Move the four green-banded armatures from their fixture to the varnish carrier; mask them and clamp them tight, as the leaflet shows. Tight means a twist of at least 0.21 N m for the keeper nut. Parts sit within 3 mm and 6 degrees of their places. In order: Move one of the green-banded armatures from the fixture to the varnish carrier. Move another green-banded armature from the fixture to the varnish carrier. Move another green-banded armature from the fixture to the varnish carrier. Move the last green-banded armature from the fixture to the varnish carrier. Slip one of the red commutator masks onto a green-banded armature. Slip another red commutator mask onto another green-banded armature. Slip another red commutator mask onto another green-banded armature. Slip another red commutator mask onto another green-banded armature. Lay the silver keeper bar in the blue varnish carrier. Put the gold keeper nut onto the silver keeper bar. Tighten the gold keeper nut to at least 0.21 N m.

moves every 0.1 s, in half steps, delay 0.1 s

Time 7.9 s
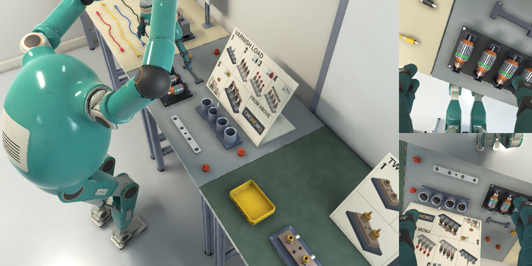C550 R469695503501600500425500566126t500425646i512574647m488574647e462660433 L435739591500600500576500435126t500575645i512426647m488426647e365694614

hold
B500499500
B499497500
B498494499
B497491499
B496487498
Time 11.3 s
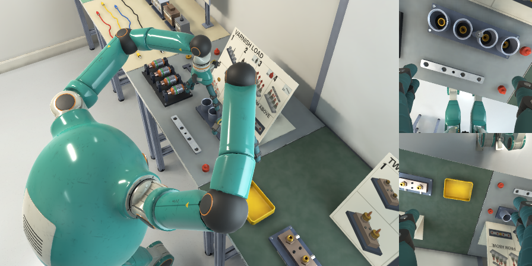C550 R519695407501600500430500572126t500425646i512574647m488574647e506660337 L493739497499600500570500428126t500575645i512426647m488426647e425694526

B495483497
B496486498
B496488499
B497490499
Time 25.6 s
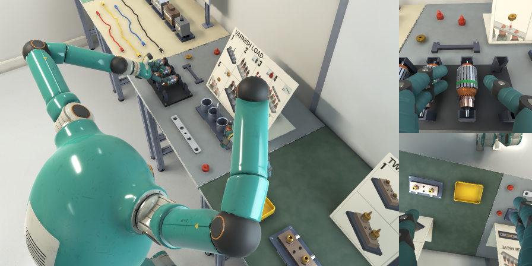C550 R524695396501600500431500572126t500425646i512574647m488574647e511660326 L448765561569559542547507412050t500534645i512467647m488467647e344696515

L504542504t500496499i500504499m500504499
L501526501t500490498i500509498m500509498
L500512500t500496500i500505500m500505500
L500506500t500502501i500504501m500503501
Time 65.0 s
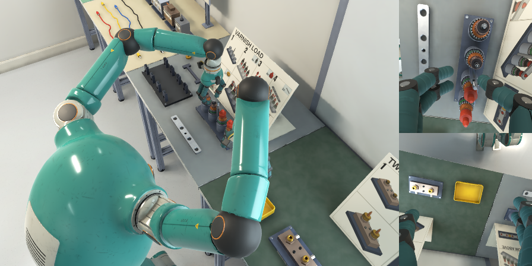C550 R524695396500600500431500572126t500425646i512574647m488574647e511660326 L497747509496600503581501558033t500526645i512476646m488476646e425686516

L406492581500478500500t500497499i500502500m500502500
L406496578500476500500t500499500i500501500m500501500
L406502578499476499500e408500518
L406508578499478499500t500501501i500499501m500499501
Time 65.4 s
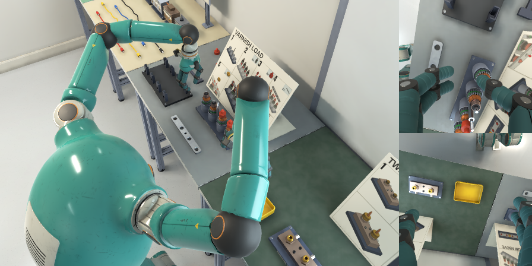C550 R524695396500600500431500572126t500425646i512574647m488574647e511660326 L477745526497600502570500572030t500524645i512477646m488477646e404686524

L407512577499478499500t500501500
L407518577500476500500t500502500i500498500m500499500
L409526578500476500500i500499500m500499500
L409530578500478500500t500503500i500498500m500498500
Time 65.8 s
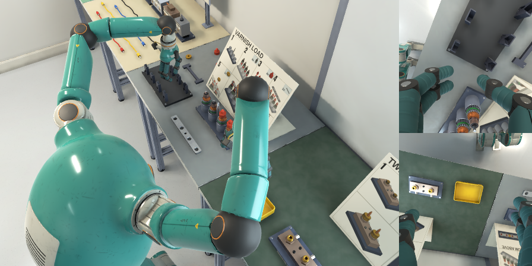C550 R524695396500600500431500572126t500425646i512574647m488574647e511660326 L456747543498600501556500583033t500525645i512475647m488476647e385688526

L409532576499478499500t500502500e438512494
L412534573500478497500t500502500i500498500m500497500e448508492
L420532567501480499500i500498500m500498500
L432530559500482500500t500501500m500498500
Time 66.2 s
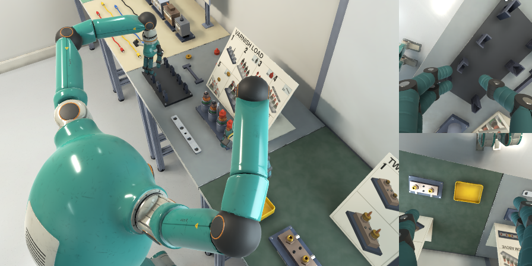C550 R524695396501600500431500572126t500425646i512574647m488574647e511660326 L436754560499600500541500591037t500528645i512474647m488474647e371691525

L450520543500486500500t500501500
L467512527501492499500
L484506513501496499500
hold
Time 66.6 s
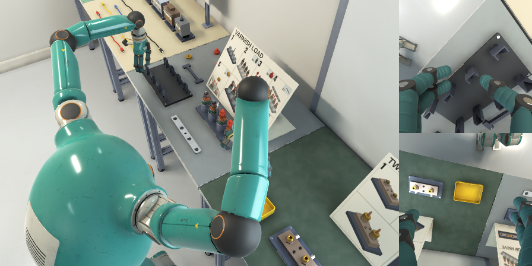C550 R524695396501600500431500572126t500425646i512574647m488574647e511660326 L425759570500600500531500595040t500529645i512472647m488472647e366693525

hold
hold
B500500499
B500503496
B500506492
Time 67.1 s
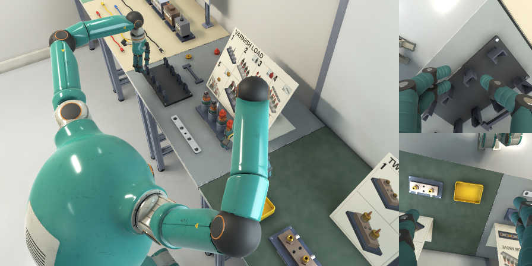C550 R524695396501600500431500572126t500425646i512574647m488574647e511660326 L424760571500600500530500595040t500529645i512472647m488472647e366693525

B500510489
B500514485
B501517481
B501520477
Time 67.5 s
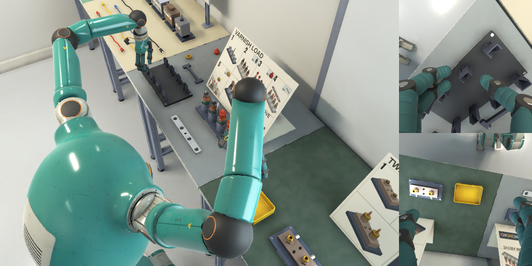C550 R521695395500600500433500574126t500425646i512574647m488574647e506660326 L428759573500600500534500594040t500529645i512472647m488472647e367693529

B501523473
B501525470
B501528468
B502530465
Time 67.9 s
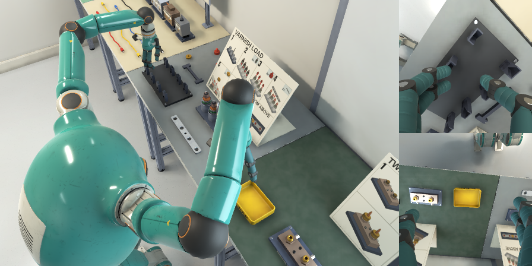C550 R515695394501600500439500580126t500425646i512574647m488574647e494660326 L436759579500600500541500591040t500529645i512472647m488472647e372693540

B502532463
B502534461
B502535459
B502537457
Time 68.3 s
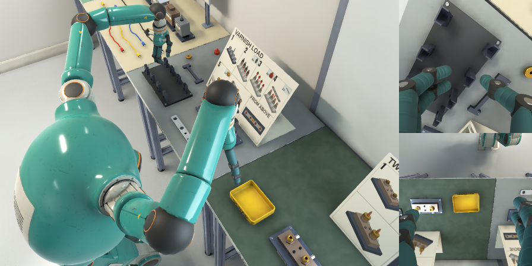C550 R506695393501600500449500586126t500425646i512574647m488574647e477660329 L447760586500600500551500586040t500529645i512472647m488472647e380693555

B502538456
B502539455
B502539455
B502539455
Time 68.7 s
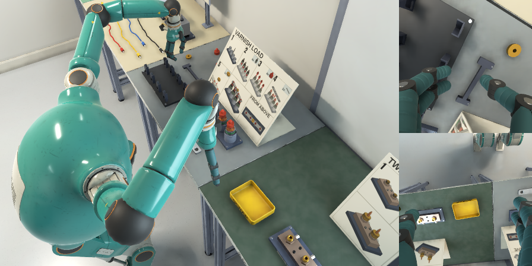C550 R494695394501600500461500592126t500425646i512574647m488574647e458660333 L462759593500600500562500578040t500529645i512472647m488472647e392693570

B503538456
B503537457
B502536457
B502535458
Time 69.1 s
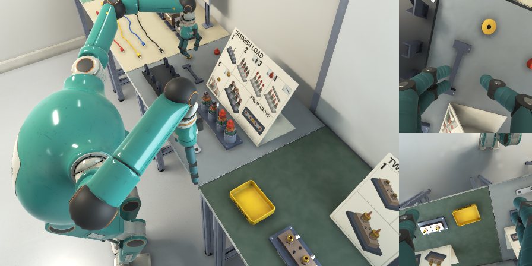C550 R483695396501600500473500596126t500425646i512574647m488574647e439660341 L479760598500600500572500569040t500529645i512472647m488472647e405693585

B502534461
B501533463
B501530466
B501527468
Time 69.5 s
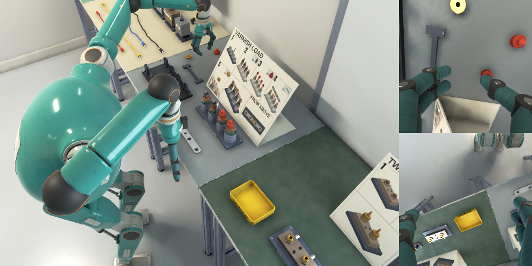C550 R474695399501600500485500599126t500425646i512574647m488574647e423660350 L494760600500600500580500560040t500529645i512472647m488472647e419693596

B501525471
B501522474
B501520477
B501516481
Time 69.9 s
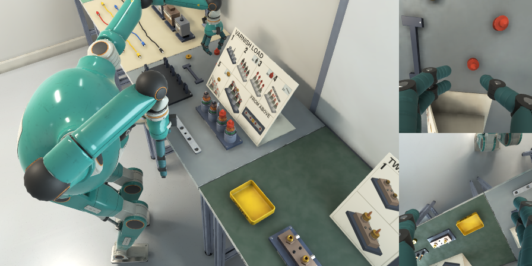C550 R467695402501600500494500600126t500425646i512574647m488574647e412660358 L505760600500600500585500553040t500529645i512472647m488472647e430693603

B501513485
B500510489
B500506493
hold
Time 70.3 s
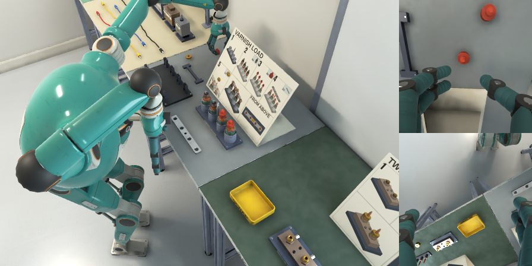C550 R463695404501600500499500600126t500425646i512574647m488574647e406660363 L511760600500600500588500548040t500529645i512472647m488472647e437693607

hold
hold
hold
hold
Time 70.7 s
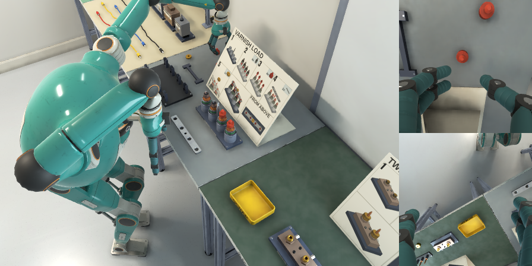C550 R463695404501600500500500600126t500425646i512574647m488574647e406660363 L511759600500600500588500548040t500529645i512472647m488472647e437693607

L497518503
L494536503
L490558504
L490572504t500499500i500501500m500501500
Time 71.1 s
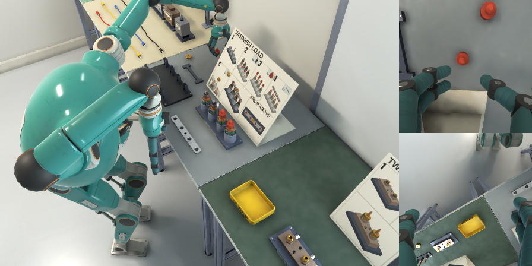C550 R463695404501600500500500600126t500425646i512574647m488574647e406660363 L511763600500600500588500548040t500529645i512472647m488472647e437694607

L493570504t500496499i500504499m500503499
L496558501t500498500i500502500m500503500
L499542499t500497499i500503499
L500532500t500498500i500503500m500502500
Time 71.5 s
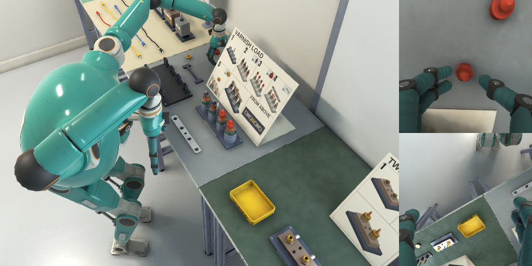C550 R463695404501600500500500600126t500425646i512574647m488574647e406660363 L509778601500600500588500548036t500527645i512475646m488474646e438698608

L501518501t500491500i500505500m500505500
L500508500
Lt500496500i500504500m500505500
L500500500t500497500i500505500m500505500
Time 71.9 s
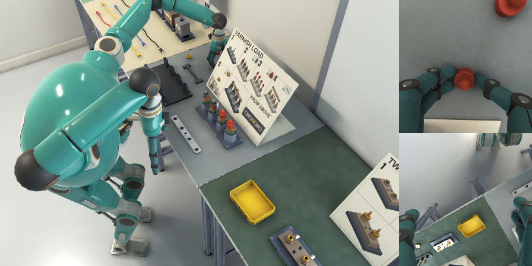C550 R463695404501600500500500600126t500425646i512574647m488574647e405660363 L509782601500600500588500548025t500520645i512479646m488478646e439699608

Lt500501500i500499500m500505500
Lt500498500i500501500m500501500
Lt500494498i500503499m500502499
Lt500492497i500505498m500503498
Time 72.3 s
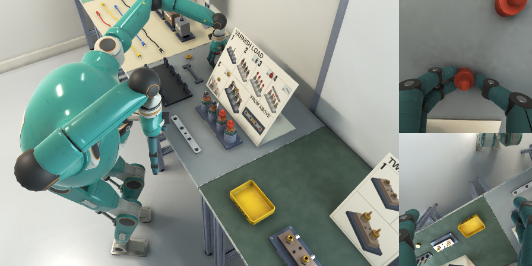C550 R463695404501600500500500600126t500425646i512574647m488574647e405660363 L509782601500600500588500548023t500520645i512480647m488481647e439699608

L500496500t500494498
L500482500
L499464499m500504499
L492440489
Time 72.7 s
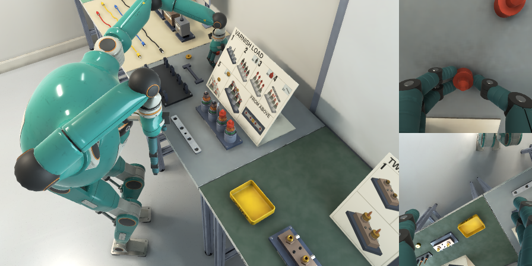C550 R463695404501600500500500600126t500425646i512574647m488574647e406660363 L509781601500600500588500548021t500518645i512480646m488480646e438699608

L483422474t500494498
L469420452i500505499m500505499
L457428427t500493498
L457438408t500492497i500506498m500506498
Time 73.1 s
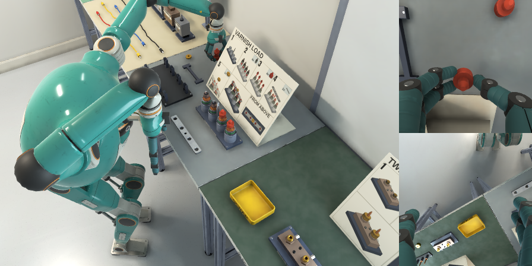C550 R463695404500600500500500600126t500425646i512574647m488574647e405660363 L505766595501600500588499548021t500518645i512480646m488481646e433695609

L464448398i500507498e496480496
L474458391499498501500t500492497m500507498e516478487
L485466385
L495474381
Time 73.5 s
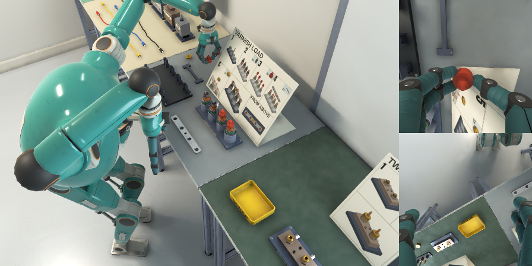C550 R463695404500600500500500600126t500425646i512574647m488574647e406660363 L497754573501600500587499548020t500517645i512480646m488481646e431690609

L504480381500500500500
L511488383e570480451
L517492383
L519494380
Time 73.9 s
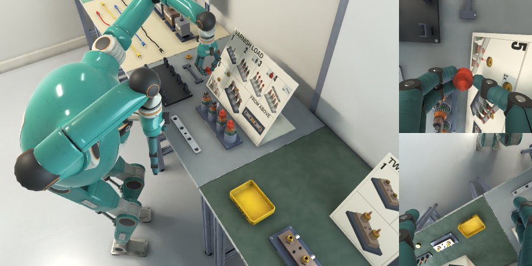C550 R463695404500600500500500600126t500425646i512574647m488574647e406660363 L497749548501600501587499549020t500517645i512481646m488481646e445687600

L519496383497498500500
L517496394
L515496410499500499500e547488437
L510496434
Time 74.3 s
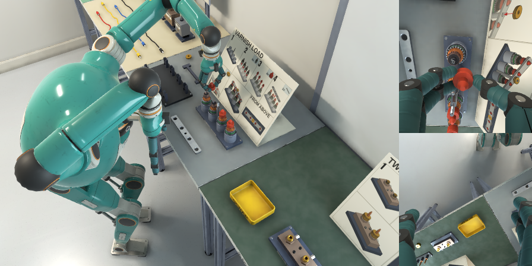C550 R463695404500600500500500600126t500425646i512574647m488574647e406660363 L501748522501600500587499550020t500517645i512481646m488481646e461685585

L507498456
L503500480
hold
hold
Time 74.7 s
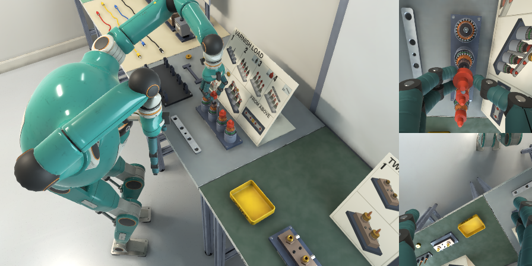C550 R463695404501600500500500600126t500425646i512574647m488574647e405660363 L503748512501600500587499549020t500517645i512481646m488481646e466683576

hold
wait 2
L501500501
hold
hold
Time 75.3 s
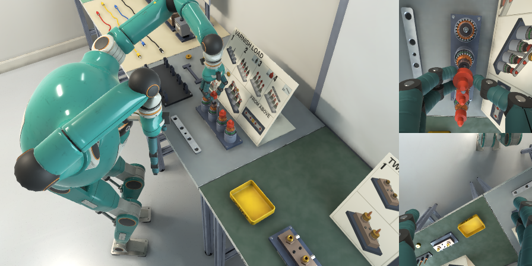C550 R463695404501600500500500600126t500425646i512574647m488574647e405660363 L503748512501600500587499549020t500517645i512481646m488481646e466683577

hold
L499516501500500503500
L499530501
L500534503500500503500
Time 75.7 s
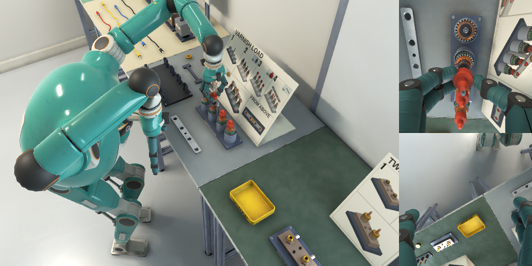C550 R463695404501600500500500600126t500425646i512574647m488574647e405660363 L503750512500600500587500549020t500517645i512481646m488481646e466684577

L500530503
L500526500
L500524500
L500520500
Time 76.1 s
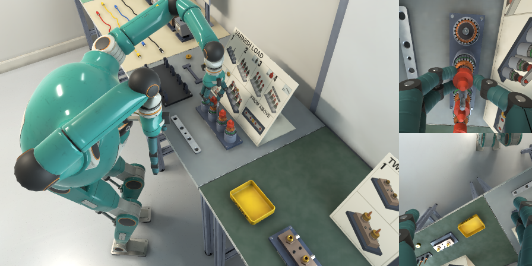C550 R463695404501600500500500600126t500425646i512574647m488574647e406660363 L503756512499600500587501549020t500517645i512481646m488481646e467687577

L500518500
L500510500
hold
hold
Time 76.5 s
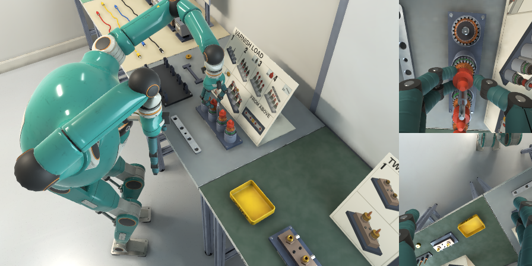C550 R463695404501600500500500600126t500425646i512574647m488574647e405660363 L503759512499600500587501549020t500517645i512481646m488481646e468688577

Lt500494498i500505499m500505499
L500500500t500498500i500502500m500502500
L500498500t500501500i500499500m500499500
L500494500t500502500i500498500m500498500
L500480500t500503500i500497500m500497500
L499464504t500499500i500501500m500501500
L495456530t500505500i500496500m500496500
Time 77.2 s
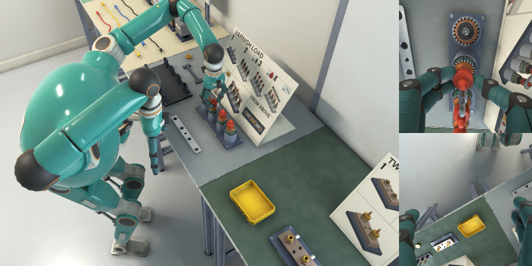C550 R463695404500600500500500600126t500425646i512574647m488574647e406660363 L503757512499600500587501549025t500520645i512478647m488479647e467688577

L490460561t500505500i500497500m500497500
L484476595t500506500i500496500m500496500e443488565
L481496614t500503500i500499500m500499500
L479504624
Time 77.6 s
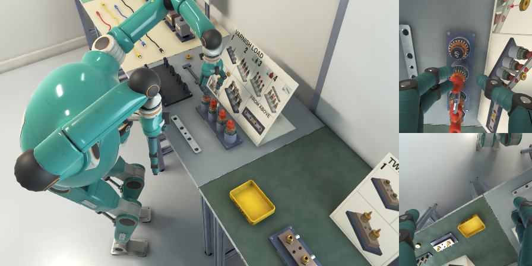C550 R463695404501600500500500600126t500425646i512574647m488574647e405660363 L501749525500600500587501549032t500525645i512475647m488476647e459685586

L479506624t500499500i500501500m500501500
L482508624t500499500
L486510623
L492514623
